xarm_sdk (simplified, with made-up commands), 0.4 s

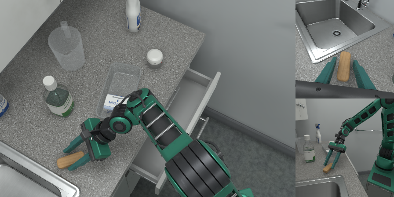R 588 405 951, -5 72 -69, 100 8 1, 52. Camera 219 240 2054, 42 -12 -90, -27 -96 0
arm.set_servo_cartesian([588.2, 404.6, 950.7, 179.4, -46.0, 94.9])
arm.set_gripper_position(347)

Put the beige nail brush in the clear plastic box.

arm.set_servo_cartesian([587.9, 409.1, 934.5, 179.4, -46.0, 94.9])
